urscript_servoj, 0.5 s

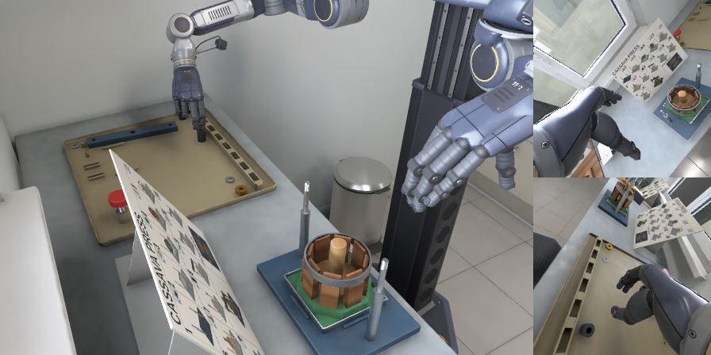R joints 93 79 -97 85 117 -73 -81, 379 -407 108, 0 0 -100, 40 91 0, 34, tips 15 22 125, 24 71 126, 6 71 125, -10 40 66, -21 39 60. L joints 72 87 -42 88 94 -102 -12, 446 372 392, 0 0 -100, -88 48 0, 96, tips 15 12 123, 21 -106 124, 4 -106 125, -13 -107 122, -28 -104 102. Torso joints 605. Base. Camera 887 595 725, -48 -65 -59, -80 59 -1
servoj([1.6196, 1.3819, -1.6898, 1.4843, 2.0371, -1.2776, -1.4094]) # right
rq_move(164) # right
set_thumb([0.015, 0.022, 0.125]) # right
set_index([0.024, 0.071, 0.126]) # right
set_middle([0.006, 0.071, 0.125]) # right
set_ring([-0.010, 0.040, 0.066]) # right
set_little([-0.021, 0.039, 0.060]) # right
servoj([1.2547, 1.5229, -0.7292, 1.5291, 1.6343, -1.7810, -0.2048]) # left
rq_move(0) # left
set_thumb([0.015, 0.012, 0.123]) # left
set_index([0.021, -0.106, 0.124]) # left
set_middle([0.004, -0.106, 0.125]) # left
set_ring([-0.013, -0.107, 0.122]) # left
set_little([-0.028, -0.104, 0.102]) # left
set_torso([0.605])
set_base([0.000, 0.000, 0.0000])

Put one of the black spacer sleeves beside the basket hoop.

servoj([1.6555, 1.3282, -1.7313, 1.2802, 2.0337, -1.3967, -1.7079]) # right
set_ring([-0.010, 0.040, 0.065]) # right
set_little([-0.022, 0.039, 0.060]) # right
servoj([1.2537, 1.5250, -0.7287, 1.5263, 1.6347, -1.7819, -0.2051]) # left
set_torso([0.604])
set_base([0.000, 0.000, 0.0003])
